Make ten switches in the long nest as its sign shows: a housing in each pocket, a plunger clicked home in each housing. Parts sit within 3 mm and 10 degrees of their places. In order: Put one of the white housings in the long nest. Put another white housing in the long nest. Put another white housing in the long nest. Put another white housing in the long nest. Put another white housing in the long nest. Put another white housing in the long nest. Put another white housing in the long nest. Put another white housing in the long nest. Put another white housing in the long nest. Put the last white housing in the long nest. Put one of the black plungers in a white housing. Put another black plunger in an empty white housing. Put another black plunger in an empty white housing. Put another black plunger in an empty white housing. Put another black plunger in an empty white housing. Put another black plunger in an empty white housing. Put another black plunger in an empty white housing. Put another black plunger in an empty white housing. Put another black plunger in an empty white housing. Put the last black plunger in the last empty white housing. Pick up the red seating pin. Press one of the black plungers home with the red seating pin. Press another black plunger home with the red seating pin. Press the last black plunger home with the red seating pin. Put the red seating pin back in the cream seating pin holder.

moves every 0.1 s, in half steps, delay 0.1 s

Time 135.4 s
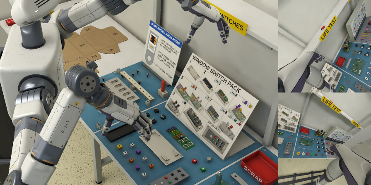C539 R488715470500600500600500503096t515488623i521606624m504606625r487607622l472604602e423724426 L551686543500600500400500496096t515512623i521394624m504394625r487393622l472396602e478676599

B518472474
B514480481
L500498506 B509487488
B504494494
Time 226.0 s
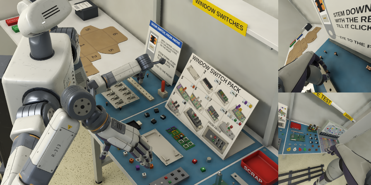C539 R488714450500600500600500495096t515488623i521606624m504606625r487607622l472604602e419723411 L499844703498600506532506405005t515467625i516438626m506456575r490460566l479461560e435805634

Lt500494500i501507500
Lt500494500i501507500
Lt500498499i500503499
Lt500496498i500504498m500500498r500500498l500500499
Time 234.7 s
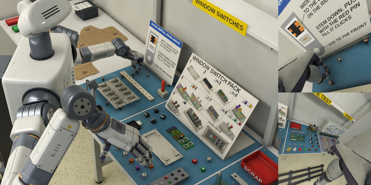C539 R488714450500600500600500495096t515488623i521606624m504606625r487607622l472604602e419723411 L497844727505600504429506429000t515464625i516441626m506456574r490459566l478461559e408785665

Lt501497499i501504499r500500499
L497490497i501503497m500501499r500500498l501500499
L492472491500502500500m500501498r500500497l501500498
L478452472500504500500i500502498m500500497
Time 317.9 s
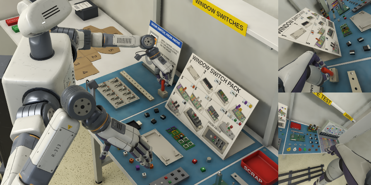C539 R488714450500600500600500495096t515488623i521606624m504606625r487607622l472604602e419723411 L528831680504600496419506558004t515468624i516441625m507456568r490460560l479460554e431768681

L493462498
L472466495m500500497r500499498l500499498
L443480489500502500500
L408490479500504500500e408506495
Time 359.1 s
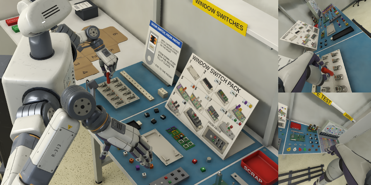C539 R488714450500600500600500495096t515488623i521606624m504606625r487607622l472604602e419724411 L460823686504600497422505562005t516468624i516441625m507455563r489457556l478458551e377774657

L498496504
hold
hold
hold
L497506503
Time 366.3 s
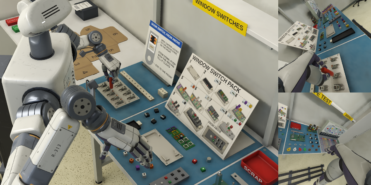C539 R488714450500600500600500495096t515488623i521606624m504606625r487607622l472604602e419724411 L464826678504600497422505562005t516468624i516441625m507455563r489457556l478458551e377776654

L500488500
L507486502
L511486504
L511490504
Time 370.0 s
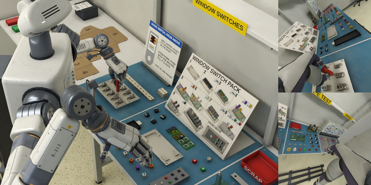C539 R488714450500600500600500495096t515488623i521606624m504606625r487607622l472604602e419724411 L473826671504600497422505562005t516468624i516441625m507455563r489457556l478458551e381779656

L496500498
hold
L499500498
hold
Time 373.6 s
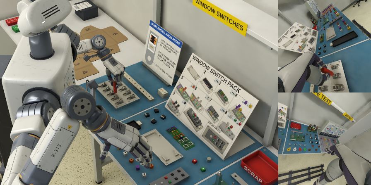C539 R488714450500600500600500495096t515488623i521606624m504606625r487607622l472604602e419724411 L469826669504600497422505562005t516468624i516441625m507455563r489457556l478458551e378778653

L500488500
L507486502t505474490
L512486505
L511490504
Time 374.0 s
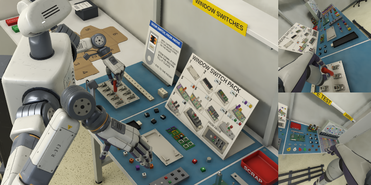C539 R487714450500600500600500495096t515488623i521606624m504606625r487607622l472604602e419724411 L470824669504600497422505562005t516468624i516442625m507455563r489457556l478458551e378778654

hold
hold
hold
L500498500
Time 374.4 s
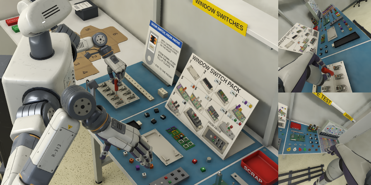C539 R488714450500600500600500495096t515488623i521606624m504606625r487607622l472604602e419724411 L471823670504600497422505562005t518468624i516442625m507455563r489457556l478458551e379778655

Lt502474490
L496500498
L489504496502500499500
L488508495
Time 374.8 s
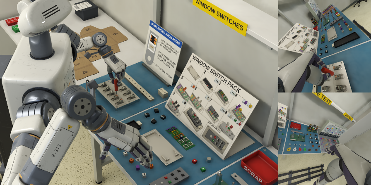C539 R488714450500600500600500495096t515488623i521606624m504606625r487607622l472604602e419724411 L471823670504600497422505562005t517468624i516442625m507455563r489457556l478458551e379778655

L490510495503500500500
L495512497
L499514498
L501510502
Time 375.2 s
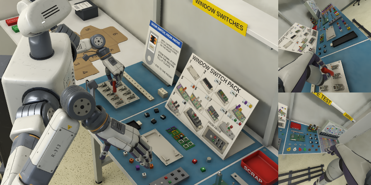C539 R487714450500600500600500495096t515488623i521606624m504606625r487607622l472604602e419724411 L469825669504600498422504562005t517468624i516442625m507455563r489457556l478458551e377778653

hold
L501500502
L503500500t501474490
hold
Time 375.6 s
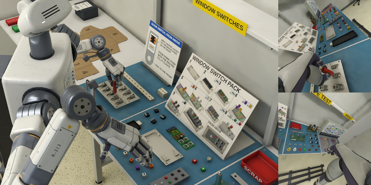C539 R488714450500600500600500495096t515488623i521606624m504606625r487607622l472604602e419724411 L469826669504600498422504562005t517468624i516442625m507455563r489457556l478458551e378778653

L503500500
L501500502
L501500502
L501500502
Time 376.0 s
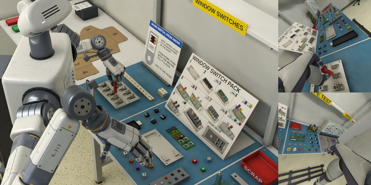C539 R488714450500600500600500495096t515488623i521606624m504606625r487607622l472604602e419724411 L470826669504600498422504562005t516468624i516442625m507455563r489457556l478458551e378778653

hold
hold
hold
L500494500
L500488500
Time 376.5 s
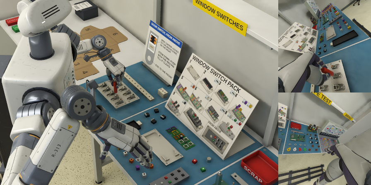C539 R488714450500600500600500495096t515488623i521606624m504606625r487607622l472604602e419724411 L470826669504600498422504562005t516468624i516442625m507455563r489457556l478458551e378778653

L507484502
L511486504
L511490504
hold
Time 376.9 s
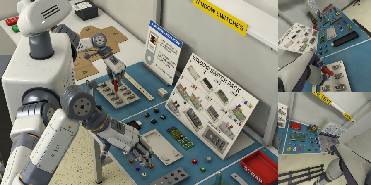C539 R487714450500600500600500495096t515488623i521606624m504606625r487607622l472604602e419724411 L471823670504600498422504562005t516468624i516442625m507455563r489457556l478458551e379778654

hold
hold
L497510503
L497518503
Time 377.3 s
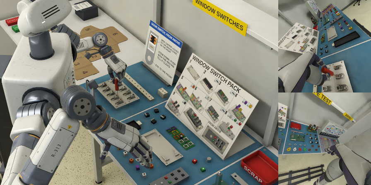C539 R488714450500600500600500495096t515488623i521606624m504606625r487607622l472604602e419724411 L472823670504600498422504562005t516468624i516442625m507455563r489457556l478458551e379778655

L497522503
L498518501
L500518500
L500518500
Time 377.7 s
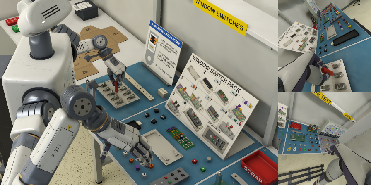C539 R488714450500600500600500495096t515488623i521606624m504606625r487607622l472604602e419724411 L471826670504600498422505562005t516468624i516442625m507455563r489457556l478458551e379779654

L500520500
L500520500
hold
L498514501
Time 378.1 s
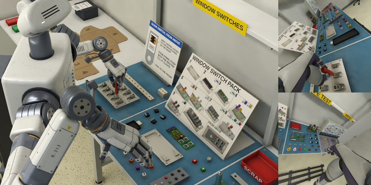C539 R487715449500600500600500495096t515488623i521606624m504606625r487607622l472604602e419724411 L471828670505600498422505562005t516468624i516442625m507455563r489457556l478458551e380779654

hold
L500514503498500501500
hold
hold
L498504501
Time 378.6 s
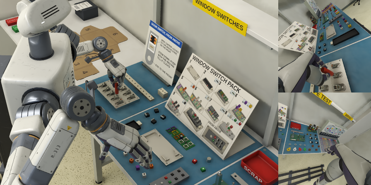C539 R487715449500600500600500495096t515488623i521606624m504606625r487607622l472604602e419724411 L471828670505600498422505562005t516468624i516442625m507455563r489457556l478458551e380779654

L500494500
L500484500
L503474500
L503474497
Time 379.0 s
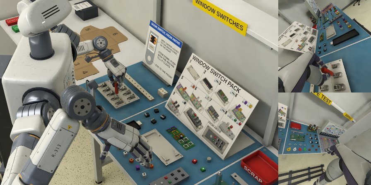C539 R488715450500600500600500495096t515488623i521606624m504606625r487607622l472604602e419724411 L471828670504600498422505562005t516468624i516442625m507455563r489457556l478458551e380779654

L506482492
L523492477
L539496466
L538502467
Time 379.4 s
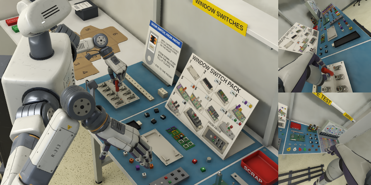C539 R487714450500600500600500495096t515488623i521606624m504606625r487607622l472604602e419724411 L473823668504600498422505562005t516468624i516442625m507455563r489457556l478458551e380778655

L524506479
L509510489
L503510497
L499510498
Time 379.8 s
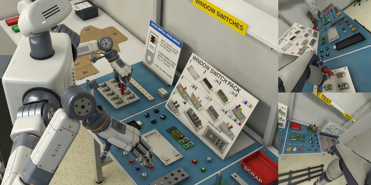C539 R488715450500600500600500495096t515488623i521606624m504606625r487607622l472604602e419724411 L478824664504600498422504562005t516468624i516442625m507455563r489457556l478458551e383780656

hold
L499502498
L497500500
L496500498
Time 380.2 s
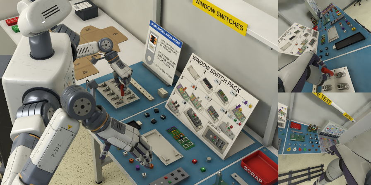C539 R488714450500600500600500495096t515488623i521606624m504606625r487607622l472604602e419724411 L478826664504600498422505562005t516468624i516442625m507455563r489457556l478458551e383781655

hold
L499500498
L499500498
hold
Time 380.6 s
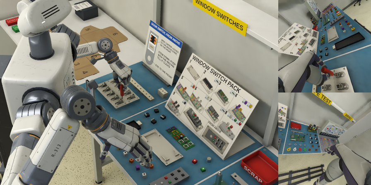C539 R487714450500600500600500495096t515488623i521606624m504606625r487607622l472604602e419724411 L478826663504600498422505562005t516468624i516442625m507455563r489457556l478458551e383780655

hold
hold
hold
L500494500
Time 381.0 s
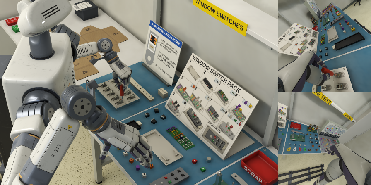C539 R488714450500600500600500495096t515488623i521606624m504606625r487607622l472604602e419724411 L478826663504600498422505562005t516468624i516442625m507455563r489457556l478458551e383780655

L500488500
L496484498
L495486497
hold
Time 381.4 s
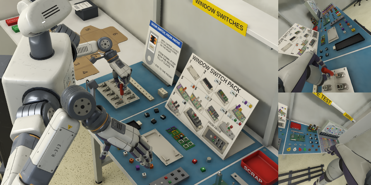C539 R488714450500600500600500495096t515488623i521606624m504606625r487607622l472604602e419724411 L478824663504600498422505562005t516468624i516442625m507455563r489457556l478458551e382780655

L499496498
hold
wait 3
L500498500
L495500497
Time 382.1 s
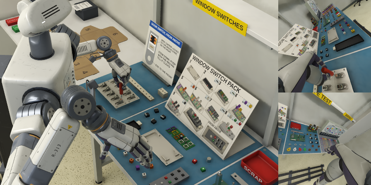C539 R488714450500600500600500495096t515488623i521606624m504606625r487607622l472604602e419724411 L477823663504600498422505562005t516468624i516442625m507455563r489457556l478458551e382779655

L489502494
L485508492
L488512492
L493514495
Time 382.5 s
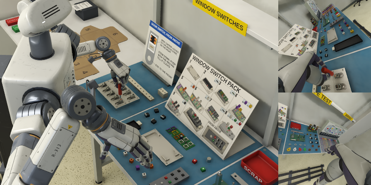C539 R488714450500600500600500495096t515488623i521606624m504606625r487607622l472604602e419724411 L476823662504600498422505562005t516468624i516442625m507455563r489457556l478458551e380779654

L499512498t501474490
L501508502
L501506502
L503502503
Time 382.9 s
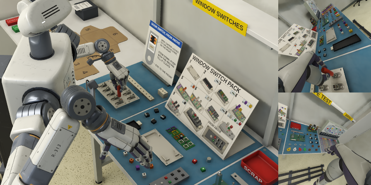C539 R488714450500600500600500495096t515488623i521606624m504606625r487607622l472604602e419724411 L474825661504600498422505562005t515468624i516442625m507455563r489457556l478458551e380780653

hold
hold
L503500500
Lt505474490
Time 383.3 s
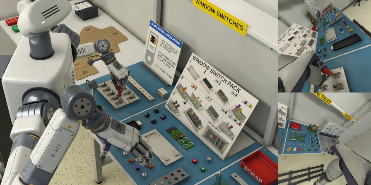C539 R487714450500600500600500495096t515488623i521606624m504606625r487607622l472604602e419724411 L475826661504600498422505562005t513468624i516442625m507455563r489457556l478458551e380780653

hold
L501500502
hold
hold
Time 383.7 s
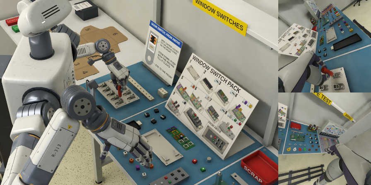C539 R488714450500600500600500495096t515488623i521606624m504606625r487607622l472604602e419724411 L475826661504600498422505562005t514468624i516442625m507455563r489457556l478458551e380780653

L500498500
L500494500
L500488500
L507484502
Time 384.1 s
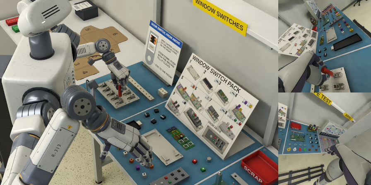C539 R488714450500600500600500495096t515488623i521606624m504606625r487607622l472604602e419724411 L475825662504600498422505562005t514468624i516442625m507455563r489457556l478458551e380780653

L511484504
L511490504t506474490
hold
hold
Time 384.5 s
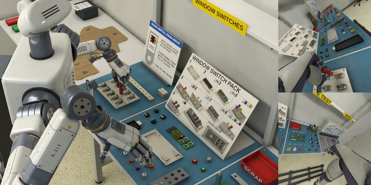C539 R488714450500600500600500495096t515488623i521606624m504606625r487607622l472604602e419724411 L477823662504600498422505562005t514468624i516442625m507455563r489457556l478458551e382779655

hold
L497510500497500500500
L496518501496500501500
L498520501
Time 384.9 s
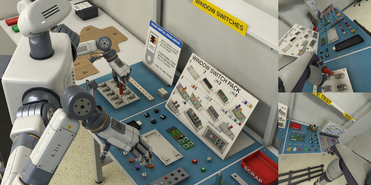C539 R487714450500600500600500495096t515488623i521606624m504606625r487607622l472604602e419724411 L477823662504600497422505562005t516468624i516442625m507455563r489457556l478458551e382780655

L500516500
L500514500
L500512500
hold
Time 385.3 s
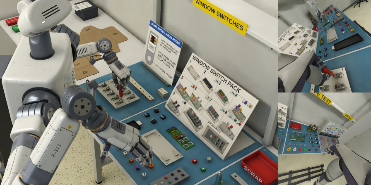C539 R488714450500600500600500495096t515488623i521606624m504606625r487607622l472604602e419724411 L477826662504600496422506562005t516468624i516442625m507455563r489457556l478458551e382780654

L500506500
hold
hold
hold
L500506500
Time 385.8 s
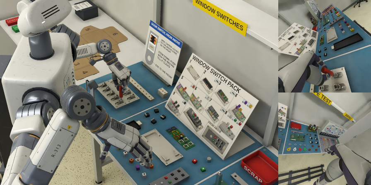C539 R487715450500600500600500495096t515488623i521606624m504606625r487607622l472604602e419724411 L477827662504600496422506562005t516468624i516442625m507455563r489457556l478458551e382781654

L500510500
L500514500
L498516501
L500512503
